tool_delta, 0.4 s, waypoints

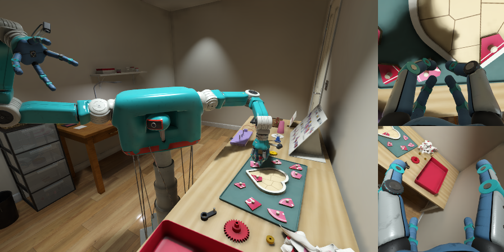R -403 -9 531, 77 53 -36, -49 12 -87, 126, tips 0 -73 123, 72 0 123, 0 72 123, -72 0 123. L 364 501 828, 0 100 0, 8 0 -100, 24, tips 0 19 123, 18 0 124, 0 -19 124, -18 0 123. Base. Camera 570, -1 33 94, 100 4 0

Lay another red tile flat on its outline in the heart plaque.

R500499500500500500500 L557392506501501528501t500500500i500500500m500500500r500500500 B500500500
